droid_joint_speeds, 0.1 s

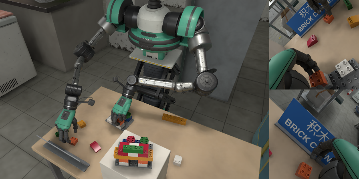R joints 54 27 -54 74 31 -59 34, 638 -137 52, 0 1 -100, 99 11 0, 45, tips 15 17 124, 24 77 125, 6 77 125, -10 40 66, -21 39 60. L joints 56 32 -80 112 19 -78 71, 450 15 57, 0 3 -100, -99 15 0, 25, tips 15 -26 124, 24 -67 125, 6 -67 125, -10 -43 55, -22 -42 51. Torso joints 254. Base. Camera 1020 410 812, -68 -37 -63, -47 88 0

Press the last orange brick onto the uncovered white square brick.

[-0.04, -0.07, -0.02, -0.13, -0.05, 0.10, 0.00, 0.54, 0.000, 0.000, 0.000, 0.000, 0.000, 0.000, 0.000, 0.000, 0.000, 0.000, 0.000, 0.000, 0.000, 0.000, 0.000, -0.04, 0.03, 0.00, -0.03, -0.02, 0.10, 0.01, 0.89, 0.000, 0.000, 0.000, 0.000, 0.000, 0.000, 0.000, 0.000, 0.000, 0.000, 0.000, 0.000, 0.000, 0.000, 0.000, 0.000, 0.000, 0.000, 0.00]
